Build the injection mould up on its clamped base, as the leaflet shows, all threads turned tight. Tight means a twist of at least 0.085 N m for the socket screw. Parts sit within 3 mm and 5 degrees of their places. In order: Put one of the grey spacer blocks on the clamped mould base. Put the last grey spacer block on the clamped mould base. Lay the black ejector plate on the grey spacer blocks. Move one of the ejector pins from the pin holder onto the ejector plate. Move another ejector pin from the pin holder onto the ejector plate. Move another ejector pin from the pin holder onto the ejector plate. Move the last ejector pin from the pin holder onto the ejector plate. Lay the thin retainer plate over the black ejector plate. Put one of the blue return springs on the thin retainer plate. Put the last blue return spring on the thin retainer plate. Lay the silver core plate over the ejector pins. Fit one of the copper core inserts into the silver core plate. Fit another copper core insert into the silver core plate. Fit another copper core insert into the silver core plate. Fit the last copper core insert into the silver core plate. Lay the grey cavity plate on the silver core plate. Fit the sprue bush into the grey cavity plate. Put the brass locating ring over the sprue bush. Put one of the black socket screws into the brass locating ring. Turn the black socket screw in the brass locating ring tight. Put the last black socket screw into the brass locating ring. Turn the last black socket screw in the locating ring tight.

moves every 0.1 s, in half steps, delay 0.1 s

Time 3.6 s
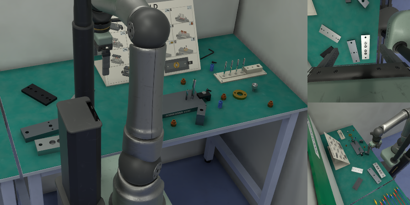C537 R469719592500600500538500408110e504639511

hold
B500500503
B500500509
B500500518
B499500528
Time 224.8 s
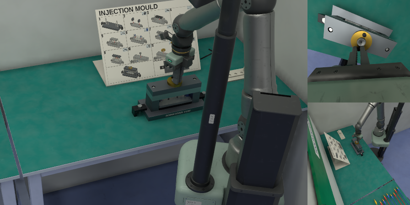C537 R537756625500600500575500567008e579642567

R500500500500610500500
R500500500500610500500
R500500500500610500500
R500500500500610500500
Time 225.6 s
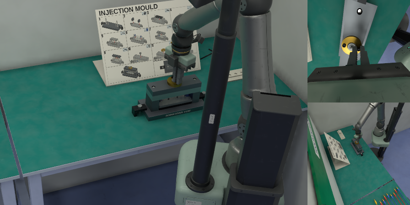C537 R537756625500600500559500419008e576642565

R500500500500610500500
R500500500500610500500
R500500500500612500500
R500500500500604500500
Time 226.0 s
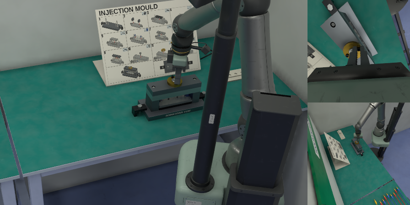C537 R537756625500600500480500402008e575642564

R500500500500564500500
hold
hold
hold
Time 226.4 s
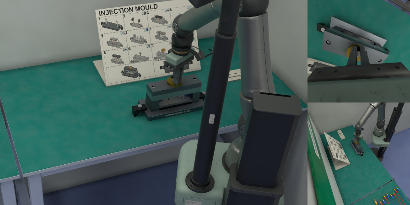C537 R537756625500600500436500424008e574642563

R500500500500452500510
R500500500500404500508
R500498500500386500500
R500498500500384500500
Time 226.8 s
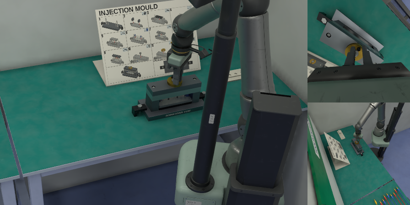C537 R537756625500600500466500406016e574642564

R500498500500384500500
R500500500500386500500
R500500500500384500500
R500500500500384500500
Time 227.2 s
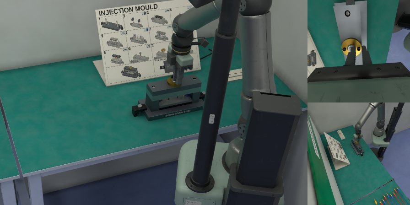C537 R538756625500600500550500413016e576642565

R500500500500386500500
R500500500500384500500
R500500500500384500500
R500500500500386500500
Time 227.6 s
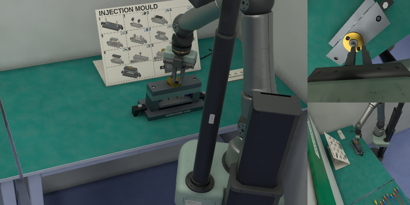C537 R537756625500600500599500483016e578642566

R500500500500386500500
R500500500500386498500
R500500500500384498500
R500500500500384500500
